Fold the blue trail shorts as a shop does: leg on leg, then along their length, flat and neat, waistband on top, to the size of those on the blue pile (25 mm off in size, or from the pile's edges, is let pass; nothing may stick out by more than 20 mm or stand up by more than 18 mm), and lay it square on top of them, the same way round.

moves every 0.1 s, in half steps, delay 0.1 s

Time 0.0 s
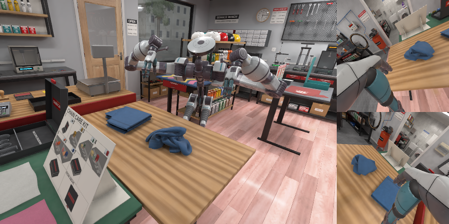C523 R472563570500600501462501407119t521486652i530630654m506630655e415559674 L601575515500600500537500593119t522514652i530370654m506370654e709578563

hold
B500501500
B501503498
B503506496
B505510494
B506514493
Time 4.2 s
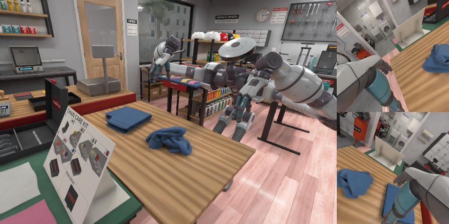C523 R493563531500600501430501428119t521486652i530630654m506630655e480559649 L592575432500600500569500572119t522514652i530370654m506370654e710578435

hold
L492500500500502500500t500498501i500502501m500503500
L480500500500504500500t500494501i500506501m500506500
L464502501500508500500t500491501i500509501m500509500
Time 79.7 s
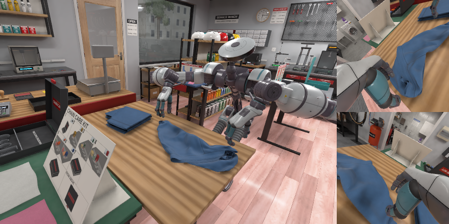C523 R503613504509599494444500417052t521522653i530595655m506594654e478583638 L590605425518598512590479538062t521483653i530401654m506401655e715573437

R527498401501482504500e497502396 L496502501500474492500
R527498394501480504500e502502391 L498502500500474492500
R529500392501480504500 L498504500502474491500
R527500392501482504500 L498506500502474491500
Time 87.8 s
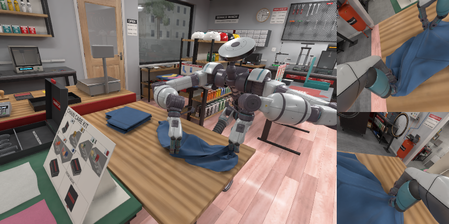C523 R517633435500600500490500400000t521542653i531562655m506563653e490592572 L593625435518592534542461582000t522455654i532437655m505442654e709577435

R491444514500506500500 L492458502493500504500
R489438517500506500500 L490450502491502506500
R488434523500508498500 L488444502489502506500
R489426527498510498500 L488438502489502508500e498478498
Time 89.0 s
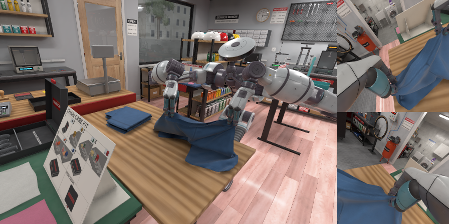C523 R509588455501600491468492406000t520543653i531562655m506563653e481573589 L583587436501599512553489584000t522455654i532437655m505442654e706566434

R490426549496512499500 L483432506490506510500
R492428549496512499500 L483432506490504510500e487472498
R495428546496512499500 L483430508490504510500e487470498
R495426546496512499500 L483430508490506510500
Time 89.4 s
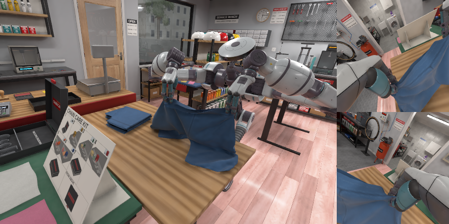C523 R507573466501599487458488410000t520543653i531562655m506563653e479566597 L579572437494600504556500583000t522455654i532437655m505442654e703562433

R496428542496512499500 L485430505490506510500
R498424539494512501500 L486424503490506510500
R500426539493510504500 L487426505490506510500
R502424538491508504500 L487424507492504510500
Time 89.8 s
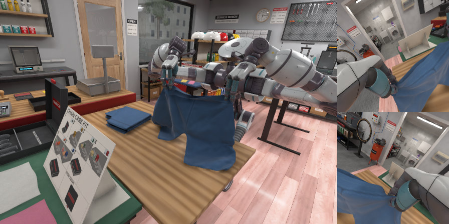C523 R506557474499598482450484415000t520543653i531562655m506563654e478560602 L576557438486599497560510579000t522455654i532437655m505442654e700557433

R504424538491508504500e501460524 L489424506492504510500e488472500
R504424538491510504500 L489424506492506510500e486468503
R505422536491510506500 L489424508490506510500e484474501
R507422535491508506500 L489424508490506510500e482474502
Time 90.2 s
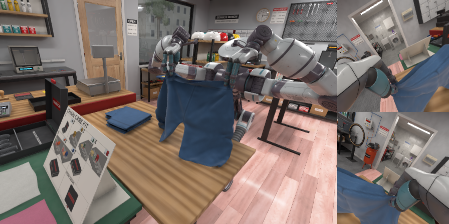C523 R506540482495597475445476420000t520543653i531562655m506563654e479552608 L573540439479597492562520576000t522455654i532437655m505442654e696551433

R505422536493508506500 L491422508492506510500e482474502
R507420535491508504500 L491420508492506510500e484470503
R509422535491508504500 L491422508492504510500
R509426533491508506500 L494426509492504510500
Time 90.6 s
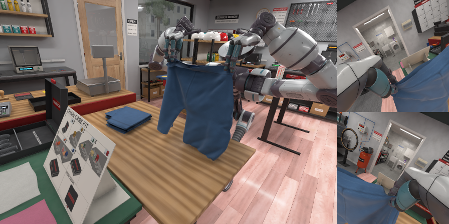C523 R507523490490594468442469425000t520544653i531562655m506563654e480544611 L570523441472595487563529572000t522455654i532437655m505442654e692545433

R508428531493508506500 L494430509492506510500
R510436527493508504500 L495438507491504508500
R509444523495506503500 L495444505493504507500e489478504
R508452519495506503500 L497450505495504507500e493478506
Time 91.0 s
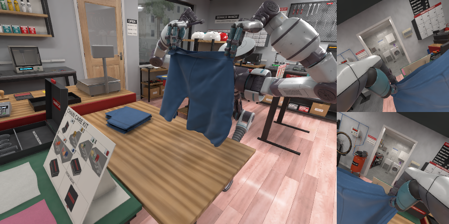C523 R509509496485592464439462431000t520544653i531563655m506564654e482536613 L569509442466592482563537568000t522455654i532437655m505442654e688540434

R508456517495506503500 L499458504495502505500e495480505
R507464513496504503500 L499466504497502505500
R504472511496502503500 L499472504497502505500
R502480508 L498480502
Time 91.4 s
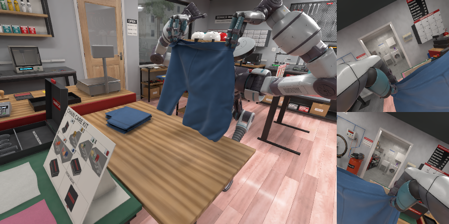C523 R510500499482590461437459434000t519544653i531563655m506564654e483531613 L568500443462590481563541566000t522455654i532437655m505442654e687536435

R501486504498502500500 L498488500
R500494502 L498494500
hold
hold
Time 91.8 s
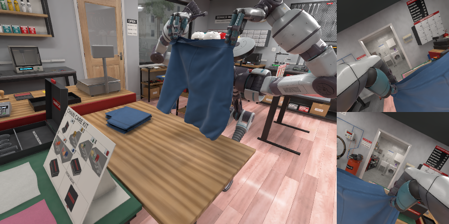C523 R511498500481590460436458435000t519544653i531563655m506564654e484530613 L568498444461590480563542565000t522455654i532437655m505442654e686535435

hold
hold
hold
hold
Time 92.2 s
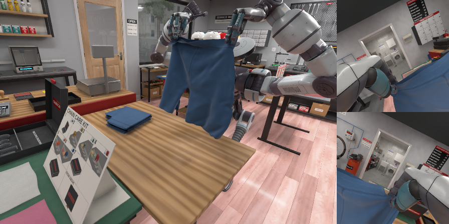C523 R511498500481590460436458435000t519544653i531563655m506564654e484530613 L568498443461590480563542565000t522455654i532437655m505442654e686535435

hold
hold
hold
hold
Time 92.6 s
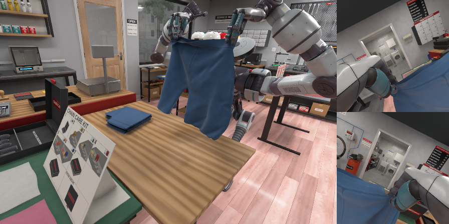C523 R511498500481590460437458435000t519544653i531563655m506564654e484530613 L568498443461590480563542565000t522455654i532437655m505442654e686535435

hold
hold
hold
hold
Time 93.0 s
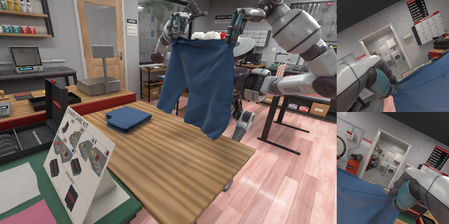C523 R511498500481590460437458435000t519544653i531563655m506564654e484530613 L568498443461590480563542565000t522455654i532437655m505442654e686535435

hold
hold
hold
hold
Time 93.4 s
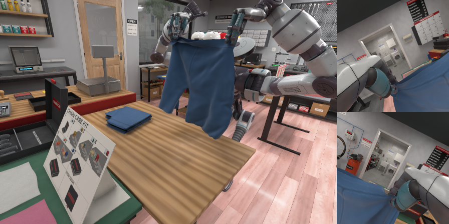C523 R511498500481590460437458435000t519544653i531563655m506564654e484530613 L568498443461590480563542565000t522455654i532437655m505442654e686535435

hold
hold
hold
hold
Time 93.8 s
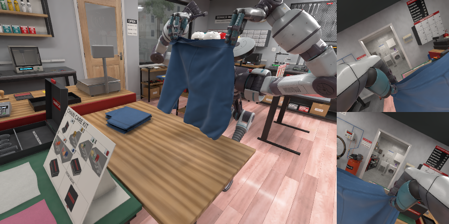C523 R511498500481590460437458435000t519544653i531563655m506564654e484530613 L568498443461590480563542565000t522455654i532437655m505442654e686535435

hold
hold
hold
hold
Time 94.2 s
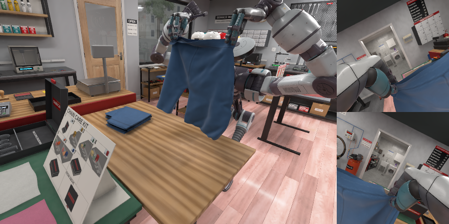C523 R511498500481590460437458435000t519544653i531563655m506564654e484530613 L568498443461590480563542565000t522455654i532437655m505442654e686535435

hold
hold
hold
hold
